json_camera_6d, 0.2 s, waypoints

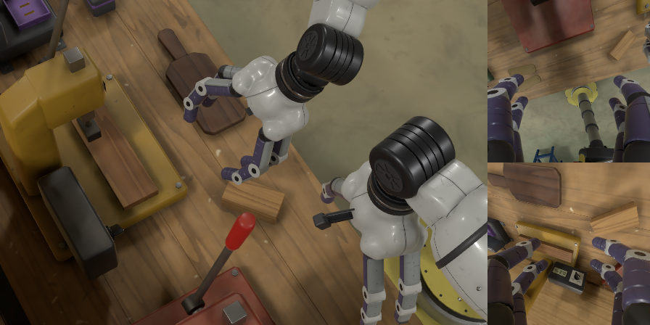R -44 -49 1586, -55 38 74, 54 84 -3, 117, tips 29 -77 235, 29 66 235, -29 66 235, -29 -65 235. L 204 151 1373, -6 47 88, -23 -86 45, 202, tips 29 117 235, 29 -117 235, -29 -117 235, -29 117 235. Camera 1552, 6 -47 -88
{"right": {"position": [-0.044, -0.049, 1.586], "rotation": [0.635, -0.390, 0.667, 0.544, 0.839, -0.027], "gripper": 0.117, "thumb": [0.029, -0.077, 0.235], "index": [0.029, 0.066, 0.235], "middle": [-0.029, 0.066, 0.235], "ring": [-0.029, -0.065, 0.235]}, "left": {"position": [0.204, 0.151, 1.373], "rotation": [-0.971, 0.181, -0.158, -0.233, -0.864, 0.447], "gripper": 0.202, "thumb": [0.029, 0.117, 0.235], "index": [0.029, -0.117, 0.235], "middle": [-0.029, -0.117, 0.235], "ring": [-0.029, 0.117, 0.235]}}

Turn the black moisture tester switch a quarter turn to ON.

{"right": {"position": [-0.071, -0.017, 1.578], "rotation": [0.507, -0.421, 0.752, 0.566, 0.821, 0.079], "gripper": 0.099, "thumb": [0.029, -0.067, 0.235], "index": [0.029, 0.054, 0.235], "middle": [-0.029, 0.054, 0.235], "ring": [-0.029, -0.053, 0.235]}, "left": {"position": [0.204, 0.152, 1.373], "rotation": [-0.971, 0.180, -0.158, -0.233, -0.865, 0.445], "gripper": 0.202, "thumb": [0.029, 0.117, 0.235], "index": [0.029, -0.117, 0.235], "middle": [-0.029, -0.117, 0.235], "ring": [-0.029, 0.117, 0.235]}}
